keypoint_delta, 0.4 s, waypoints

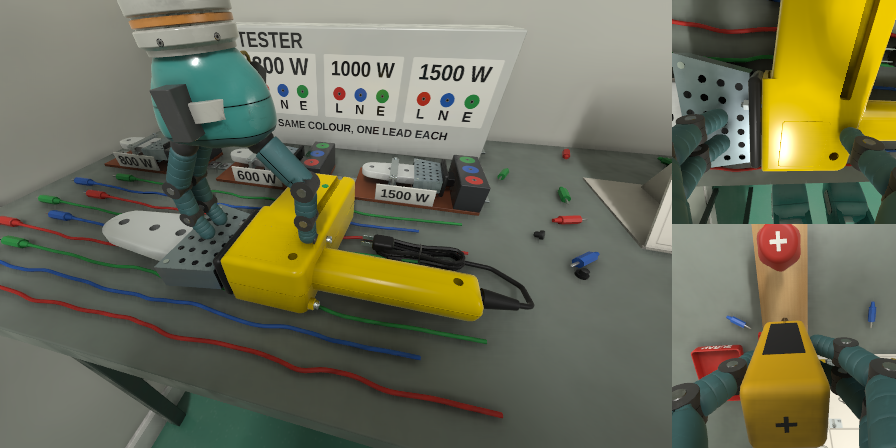R 743 48 42, 0 100 0, -97 0 24, 35, tips 0 -25 144, 12 27 146, -12 27 146. L -81 167 200, 8 100 -1, 97 -8 -24, 90, tips 0 55 146, 12 -53 147, -12 -53 147. Base. Head 14 40. Camera 245, 0 64 77, 100 0 0

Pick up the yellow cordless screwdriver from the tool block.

R500445501486500502514500496t500540477i500467486m500466485 L504516498470508503497493496t500492502i500500500m500500500 B500500500 E497500
